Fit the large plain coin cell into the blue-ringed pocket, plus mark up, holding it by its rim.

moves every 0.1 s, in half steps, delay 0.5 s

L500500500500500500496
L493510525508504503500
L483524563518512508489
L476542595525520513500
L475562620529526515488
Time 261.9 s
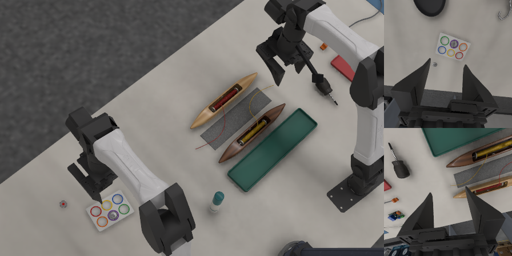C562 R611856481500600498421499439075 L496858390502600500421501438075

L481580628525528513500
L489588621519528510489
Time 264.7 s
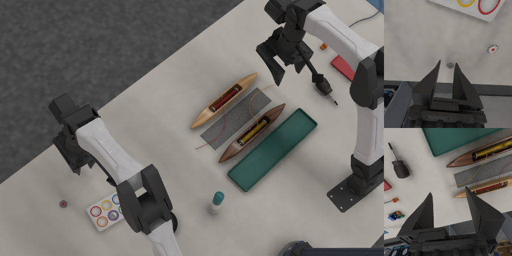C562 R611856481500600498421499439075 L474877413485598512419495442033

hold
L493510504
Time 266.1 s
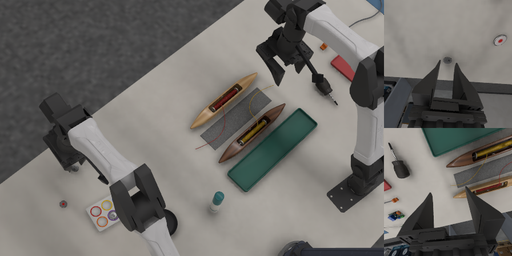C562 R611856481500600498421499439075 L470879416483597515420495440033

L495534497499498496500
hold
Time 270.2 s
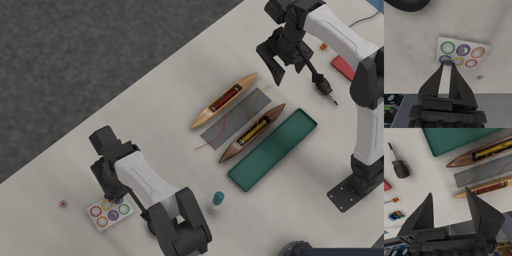C562 R611856481500600498421499439075 L498878395483597516414494449019

L504518507499502496500
L504520505
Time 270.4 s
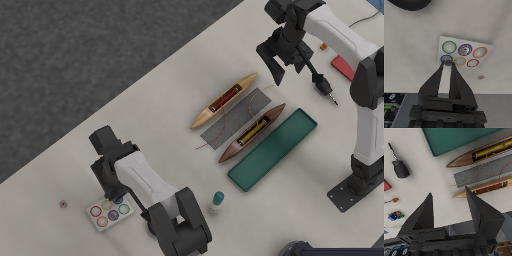C562 R611856481500600498421499439075 L499878396485597518414495450019

L505524503496502495500
hold
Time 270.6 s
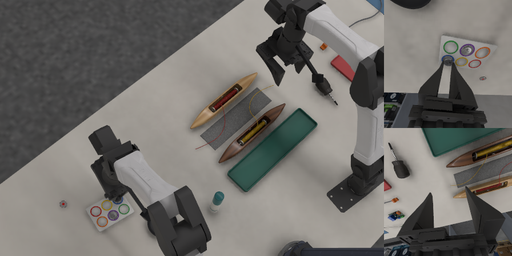C562 R611856481500600498421499439075 L499879396485597518414496450019

L504516505
L502506506502502499500
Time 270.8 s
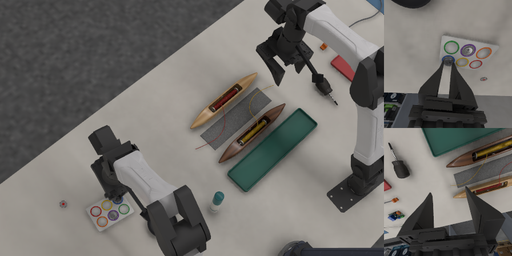C562 R611856481500600498421499439075 L499879397486597519414497450019

L502494509503502500500
L502492509
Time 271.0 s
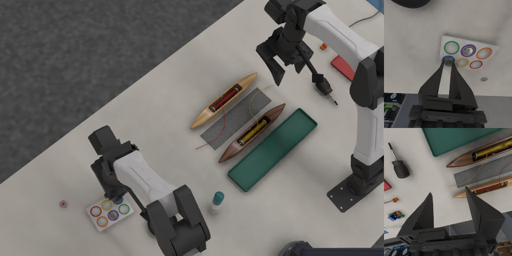C562 R611856481500600498421499439075 L499880397486597518414497450019

hold
hold
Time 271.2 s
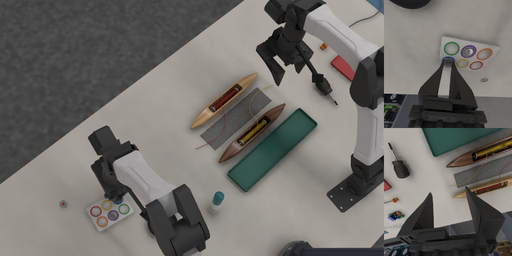C562 R611856481500600498421499439075 L499880397486597518414497450019

L502494509504502499506
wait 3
L506486498500502500500
L514470483495502497500
L519450473492500497500
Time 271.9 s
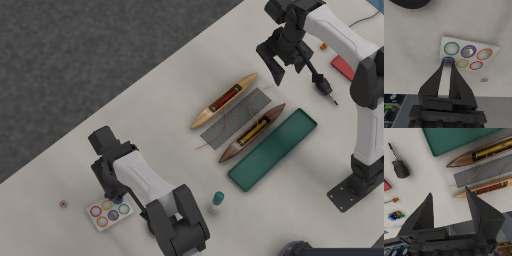C562 R611856481500600498421499439075 L499880397486597518414497450023

L518426471495500497500
L513402481501500502522
